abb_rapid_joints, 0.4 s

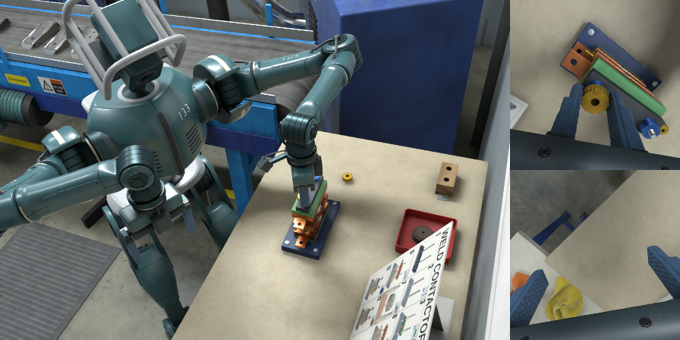R joints 127 42 -99 107 -59 97 -115, 385 -158 277, 0 0 -100, 0 100 0, 110. L joints 113 49 -101 115 -74 90 -61, 398 190 169, 0 0 -100, -81 58 0, 28. Torso joints 366. Base. Camera 1063 -327 1076, -62 37 -69, 59 80 -11
T_ROB_R: MoveAbsJ [127.1,41.7,-98.8,107.4,-59.0,97.3,-114.5], vmax, fine, tool0;
T_ROB_R: g_MoveTo 110.0;
T_ROB_L: MoveAbsJ [112.8,49.3,-100.7,115.1,-73.9,90.1,-61.3], vmax, fine, tool0;
T_ROB_L: g_MoveTo 27.8;
Set_torso [366.4];
Set_base [0.0,0.0,0.0];

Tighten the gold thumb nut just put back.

T_ROB_L: MoveAbsJ [109.2,49.7,-96.3,115.2,-75.4,92.4,-115.1], vmax, fine, tool0;
T_ROB_L: g_MoveTo 0.0;
Set_base [-0.1,0.0,0.0];
